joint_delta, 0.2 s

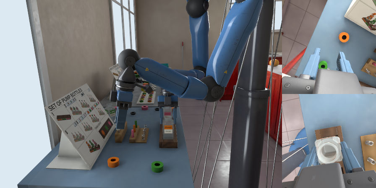R joints -35 -15 117 14 -85 -38, 316 15 108, 10 36 -93, 96 -27 0, 51. L joints 0 15 104 0 -107 0, 553 216 210, 21 0 -98, 0 -100 0, 40. Torso joints 831. Base. Camera 584 927 499, -15 -95 -26, -98 17 -5

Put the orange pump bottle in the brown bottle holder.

R500499493500508498489 B500500500
